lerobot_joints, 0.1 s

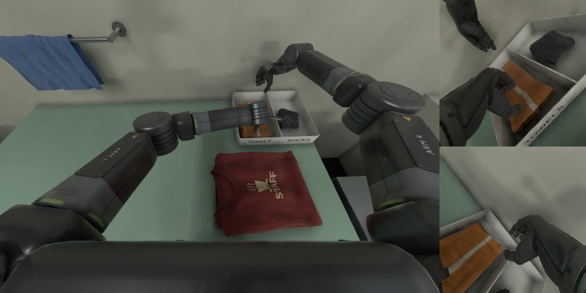R joints 87 26 -88 45 91 -46 -7, 717 -208 138, 5 2 -100, 91 41 5, 41, tips 15 19 124, 21 75 126, 4 75 125, -13 75 122, -28 78 109. L joints 72 -6 -88 68 29 -67 70, 544 -169 62, 12 -3 -99, -96 26 -12, 44, tips 14 -17 124, 21 -76 125, 4 -76 126, -12 -76 122, -28 -78 109. Torso joints 297. Base. Head 0 54. Camera 84 -2 575, 55 0 -84, 0 -100 0
{"right_j1.pos": 87.1, "right_j2.pos": 25.6, "right_j3.pos": -88.5, "right_j4.pos": 44.8, "right_j5.pos": 91.4, "right_j6.pos": -46.2, "right_j7.pos": -7.3, "right_grip.pos": 43, "right_thumb_x.pos": 14.8, "right_thumb_y.pos": 19.1, "right_thumb_z.pos": 124.3, "right_index_x.pos": 21.0, "right_index_y.pos": 75.2, "right_index_z.pos": 125.5, "right_middle_x.pos": 4.2, "right_middle_y.pos": 74.8, "right_middle_z.pos": 125.3, "right_ring_x.pos": -12.6, "right_ring_y.pos": 75.2, "right_ring_z.pos": 121.9, "right_little_x.pos": -27.8, "right_little_y.pos": 77.5, "right_little_z.pos": 109.2, "left_j1.pos": 72.4, "left_j2.pos": -6.5, "left_j3.pos": -87.7, "left_j4.pos": 68.2, "left_j5.pos": 29.2, "left_j6.pos": -66.9, "left_j7.pos": 69.5, "left_grip.pos": 45, "left_thumb_x.pos": 14.5, "left_thumb_y.pos": -17.4, "left_thumb_z.pos": 124.4, "left_index_x.pos": 21.2, "left_index_y.pos": -75.9, "left_index_z.pos": 125.3, "left_middle_x.pos": 3.8, "left_middle_y.pos": -75.8, "left_middle_z.pos": 125.5, "left_ring_x.pos": -12.4, "left_ring_y.pos": -76.4, "left_ring_z.pos": 121.7, "left_little_x.pos": -27.7, "left_little_y.pos": -78.3, "left_little_z.pos": 109.2, "t1.pos": 296.7, "forward.pos": 0.0, "left.pos": 0.0, "turn_left.pos": 0.0, "pan.pos": 0.0, "tilt.pos": 54.5}

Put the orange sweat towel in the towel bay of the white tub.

{"right_j1.pos": 87.1, "right_j2.pos": 25.6, "right_j3.pos": -88.5, "right_j4.pos": 44.8, "right_j5.pos": 91.4, "right_j6.pos": -46.2, "right_j7.pos": -7.3, "right_grip.pos": 42, "right_thumb_x.pos": 15.0, "right_thumb_y.pos": 19.5, "right_thumb_z.pos": 124.3, "right_index_x.pos": 21.0, "right_index_y.pos": 74.8, "right_index_z.pos": 125.5, "right_middle_x.pos": 4.4, "right_middle_y.pos": 74.2, "right_middle_z.pos": 125.7, "right_ring_x.pos": -12.6, "right_ring_y.pos": 75.0, "right_ring_z.pos": 121.9, "right_little_x.pos": -27.8, "right_little_y.pos": 77.7, "right_little_z.pos": 109.2, "left_j1.pos": 71.9, "left_j2.pos": -9.6, "left_j3.pos": -86.6, "left_j4.pos": 62.7, "left_j5.pos": 32.4, "left_j6.pos": -68.7, "left_j7.pos": 68.3, "left_grip.pos": 45, "left_thumb_x.pos": 14.6, "left_thumb_y.pos": -17.1, "left_thumb_z.pos": 124.4, "left_index_x.pos": 21.1, "left_index_y.pos": -75.5, "left_index_z.pos": 125.3, "left_middle_x.pos": 3.9, "left_middle_y.pos": -75.2, "left_middle_z.pos": 125.5, "left_ring_x.pos": -12.4, "left_ring_y.pos": -76.3, "left_ring_z.pos": 121.7, "left_little_x.pos": -27.6, "left_little_y.pos": -78.2, "left_little_z.pos": 109.1, "t1.pos": 296.7, "forward.pos": 0.0, "left.pos": 0.2, "turn_left.pos": 0.0, "pan.pos": -0.1, "tilt.pos": 54.4}
